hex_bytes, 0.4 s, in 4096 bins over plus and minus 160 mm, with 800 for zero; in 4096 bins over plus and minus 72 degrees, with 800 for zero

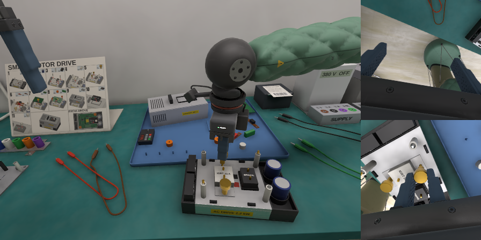R 83 298 325, 0 100 0, 34 0 94, 22. L -255 68 215, 0 100 0, 99 0 16, 110. Camera 1251, -4 53 85, 100 7 0

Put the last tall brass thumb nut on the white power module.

8047F888D800800800FFF801801800800800800000
